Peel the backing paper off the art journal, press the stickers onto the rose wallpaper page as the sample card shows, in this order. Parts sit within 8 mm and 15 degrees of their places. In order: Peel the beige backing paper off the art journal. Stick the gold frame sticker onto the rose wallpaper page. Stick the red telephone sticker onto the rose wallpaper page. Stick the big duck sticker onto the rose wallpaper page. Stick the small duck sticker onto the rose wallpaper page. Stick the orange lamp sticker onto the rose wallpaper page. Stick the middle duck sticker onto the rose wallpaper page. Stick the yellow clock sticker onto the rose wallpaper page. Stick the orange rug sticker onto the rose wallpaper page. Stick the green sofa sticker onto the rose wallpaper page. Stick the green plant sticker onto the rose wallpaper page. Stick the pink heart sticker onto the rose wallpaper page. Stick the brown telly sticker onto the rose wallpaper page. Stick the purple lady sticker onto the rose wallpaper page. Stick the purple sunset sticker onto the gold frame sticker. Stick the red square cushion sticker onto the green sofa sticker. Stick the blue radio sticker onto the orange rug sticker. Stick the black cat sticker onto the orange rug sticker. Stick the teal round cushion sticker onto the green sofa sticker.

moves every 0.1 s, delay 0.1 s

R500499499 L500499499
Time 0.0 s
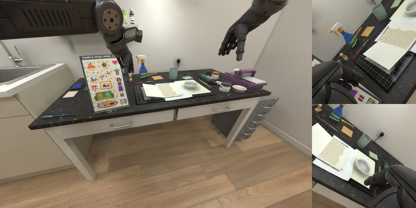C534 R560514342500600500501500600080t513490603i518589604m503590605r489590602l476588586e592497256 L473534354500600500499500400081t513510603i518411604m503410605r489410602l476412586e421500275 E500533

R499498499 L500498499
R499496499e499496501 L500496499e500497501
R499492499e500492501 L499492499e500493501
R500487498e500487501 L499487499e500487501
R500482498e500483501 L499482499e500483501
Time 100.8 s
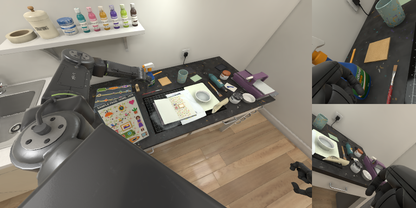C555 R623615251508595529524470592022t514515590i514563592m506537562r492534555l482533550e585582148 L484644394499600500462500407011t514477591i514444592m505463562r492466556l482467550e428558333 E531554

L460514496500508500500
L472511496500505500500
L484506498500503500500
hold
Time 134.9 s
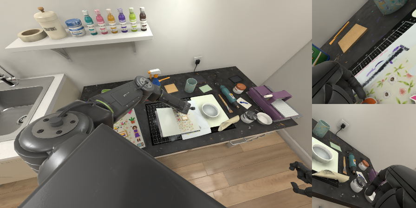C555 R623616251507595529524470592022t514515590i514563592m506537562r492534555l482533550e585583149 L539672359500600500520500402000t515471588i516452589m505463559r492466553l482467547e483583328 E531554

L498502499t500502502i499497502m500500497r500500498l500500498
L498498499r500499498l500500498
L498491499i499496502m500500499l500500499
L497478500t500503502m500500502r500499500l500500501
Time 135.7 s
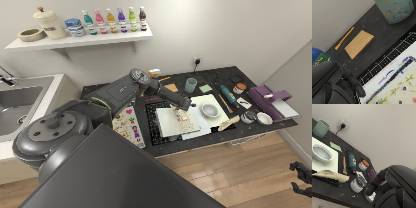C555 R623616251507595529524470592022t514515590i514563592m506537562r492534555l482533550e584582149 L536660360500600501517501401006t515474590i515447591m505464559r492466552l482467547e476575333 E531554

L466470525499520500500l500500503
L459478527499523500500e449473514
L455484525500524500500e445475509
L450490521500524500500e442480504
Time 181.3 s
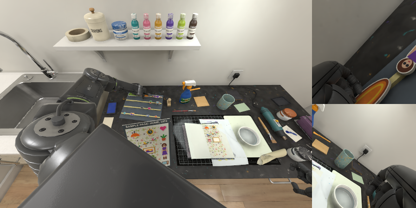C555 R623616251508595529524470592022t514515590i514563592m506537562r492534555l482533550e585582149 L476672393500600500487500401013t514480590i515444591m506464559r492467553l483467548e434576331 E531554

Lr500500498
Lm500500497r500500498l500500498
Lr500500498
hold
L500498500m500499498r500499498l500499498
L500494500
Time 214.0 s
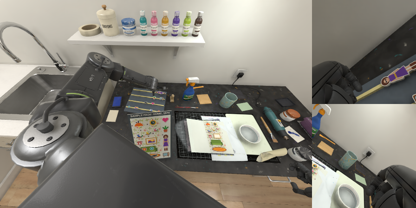C555 R623616251508596529524470592022t514515590i514563592m506537562r492534555l482533550e585582149 L496655388500600499505499400023t513485591i514436591m505463562r492466556l482467550e443563337 E531554

L498539497e518524497
L498533498
L498527499
L499519499
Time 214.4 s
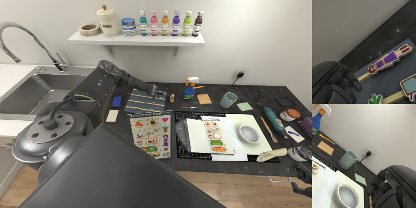C555 R623616250508596529524470592022t514515590i514563592m506537562r492534555l482533550e584582148 L495669387500600500506500400023t513485591i514436591m505463562r492466556l482467550e449572336 E531554

L499513499
hold
hold
L499501499
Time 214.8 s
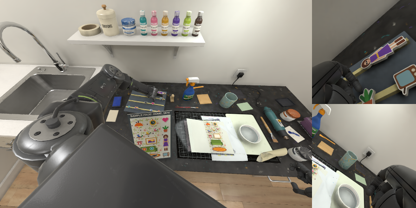C555 R623616250508596529524470592022t514515590i514563592m506537562r492534555l482533550e585582148 L495672387500600500506500400023t513485591i514436591m505463562r492466556l482467550e451575335 E531554

Lt500497500i500503500
L499500500t501495500i501505500
hold
Li501505500
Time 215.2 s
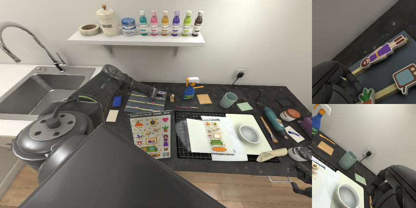C555 R623616251508595529524470592022t514515590i514563592m506537562r492534555l482533550e585582148 L495672387500600500506500400018t514482591i514440591m505463562r492466556l482467550e451575335 E531554

Lt500503500i500505500
hold
Lt500499499i500501499r500500499
Lt500495499i500503498m500500498r500500498l500500499
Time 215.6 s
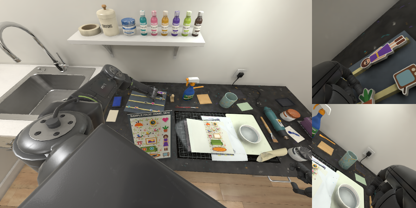C555 R623616250508596529524470592022t514515590i514563592m506537562r492534555l482533550e585582148 L495672388500600500506500400017t514483591i514443592m505463562r492466556l482467550e451575335 E531554

Lt500492498i501505497m500500497r500500497l500500498
hold
Lt501493498i501507498m500500497r500500498l501500498
Lt501494499r500500498l501500498
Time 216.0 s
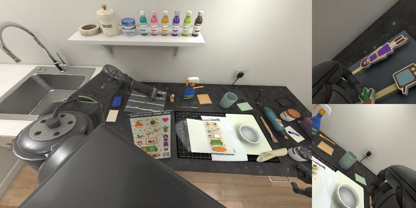C555 R623616251508595529524470592022t514515590i514563592m506537562r492534555l482533550e585582148 L495672387500600500506500400014t514480590i514443591m505463559r492466553l482467548e451575335 E531554

Lm500500497r500500498
Lr500500498l500500498
hold
Lm500500498r499500498l500500498
L499499499
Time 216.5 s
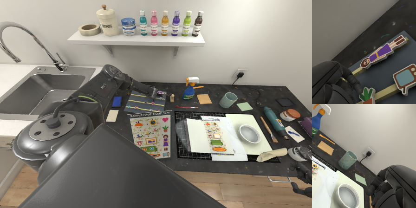C555 R623616251508595529524470592022t514515590i514563592m506537562r492534555l482533550e585582148 L495672387500600500506500400014t514480591i514444591m505463556r492466550l482467545e451575335 E531554

L499495499
L500488499m500500498r500499498l500499499
L500477499
L501467500
L507458501500496500500e493474506
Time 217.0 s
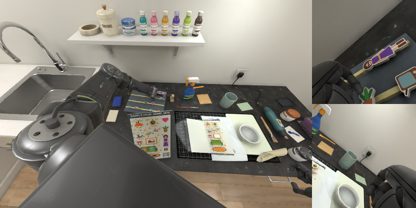C555 R623616250508596529524470592022t514515590i514563592m506537562r492534555l482533550e584582148 L495668387500600501506501400014t514480591i514443591m505463553r492465548l482466543e448572336 E531554

L514455501500491500500e501474506
L522461498499486500500e514481506
L526470494499483500500e520489504
L526480488499483500500e524495503
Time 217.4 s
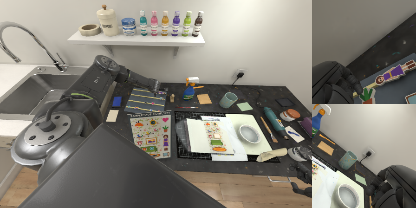C555 R623616251508595529524470592022t514515590i514563592m506537562r492534555l482533550e585582149 L500655388500600500516500401014t514480591i514444591m505463553r492465548l482466543e450565338 E531554

L522487485500485500500
L516492486500488500500
L510495488500491500500
L505497492
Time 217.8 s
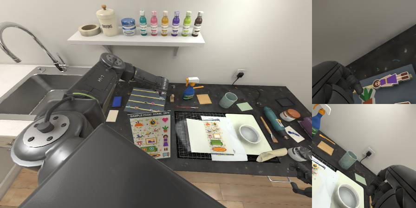C555 R623616250508596529524470592022t514515590i514563592m506537562r492534555l482533550e584582148 L506651384500600500532500405014t514480591i514444591m505463553r492465548l482466543e455565338 E531554

hold
hold
hold
hold
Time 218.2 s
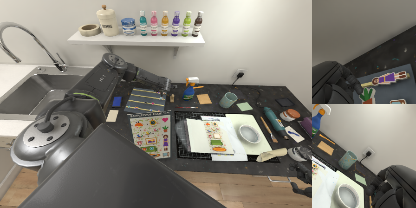C555 R623616250508595529524470592022t514515590i514563592m506537562r492534555l482533550e584582148 L507651382500600500535500406014t514480591i514444591m505463553r492465548l482466543e456565338 E531554

B500498500
B500492498
B500483496
B500474495
B499465493
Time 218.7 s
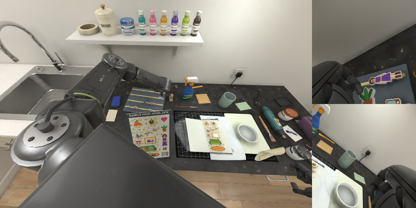C555 R623616250508596528524470592022t514515590i514563592m506537562r492534555l482533550e586582148 L508651382500600500535499406014t514480591i514444591m505463553r492465548l482466543e458565337 E531554

B499457491
B499451490
B499445489
B499441488
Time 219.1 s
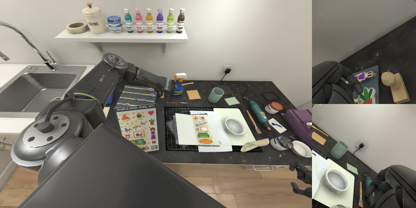C555 R623616250508596529524470592022t514515590i514563592m506537562r492534555l482533550e585582148 L508651382500600500535500406014t514480591i514444591m505463553r492465548l482466543e456565338 E531554

B499437487
B499435486
B499434486
L500499499 B499435486
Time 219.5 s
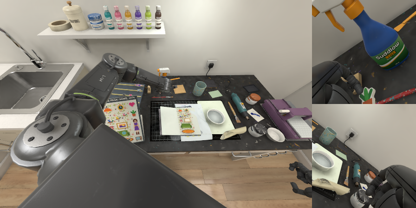C555 R623616250508596529524470592022t514515590i514563592m506537562r492534555l482533550e585582148 L508651382500600500535500406014t514480591i514444591m505463553r492465548l482466543e456565338 E531554

Lt499494497i501507498m500499499r500499499l500499499 B499437487
B499440487
B499445488
B499450490
